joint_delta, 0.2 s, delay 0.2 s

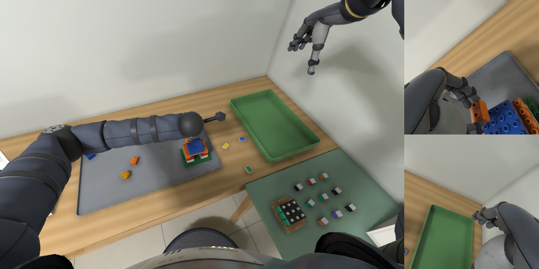R joints 78 57 -43 109 -112 101 -141, 532 -300 433, 0 0 -100, 100 0 0, 96, tips 15 -12 123, 21 106 124, 4 106 125, -13 107 122, -28 104 102. L joints 66 19 -88 104 29 -97 100, 514 24 130, 1 0 -100, -95 -30 -1, 25, tips 14 -26 124, 24 -66 126, 6 -66 124, -10 -40 59, -21 -40 53. Torso joints 713. Camera 123 -5 665, 59 -4 -81, -7 -100 0

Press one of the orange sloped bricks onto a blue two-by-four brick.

L484493489521487492507485t503483496i498514496m500506498r499498497l500499498
